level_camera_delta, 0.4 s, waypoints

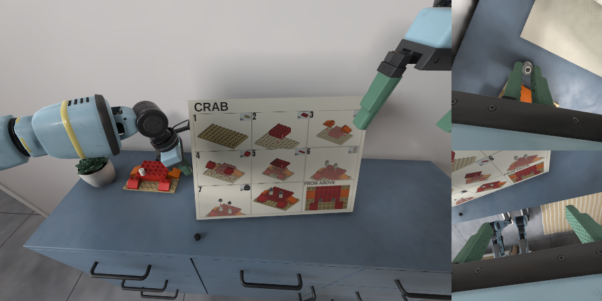R 256 131 203, 0 100 0, 100 0 -5, 110. L -126 418 360, 26 96 8, 26 1 -96, 14. Base. Camera 438, 0 68 73, 100 0 0

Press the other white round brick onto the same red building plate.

L500467500500500500486 B500500500
